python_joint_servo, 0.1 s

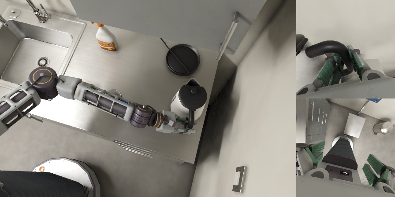R joints 137 24 -91 103 -44 97 -98, 353 23 1393, 0 0 -100, 0 -100 0, 112. L joints 38 70 -43 82 41 -27 41, 751 609 1049, 87 16 -46, 20 -98 4, 24. Torso joints 432. Camera 688 384 2035, -14 29 -95, 95 30 -5
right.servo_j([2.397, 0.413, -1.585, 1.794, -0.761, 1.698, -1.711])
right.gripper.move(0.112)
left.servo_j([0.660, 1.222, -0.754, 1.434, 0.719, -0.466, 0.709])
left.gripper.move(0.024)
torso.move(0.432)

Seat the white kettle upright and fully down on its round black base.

right.servo_j([2.397, 0.416, -1.584, 1.800, -0.761, 1.696, -1.709])
left.servo_j([0.659, 1.226, -0.752, 1.449, 0.672, -0.488, 0.715])
left.gripper.move(0.000)
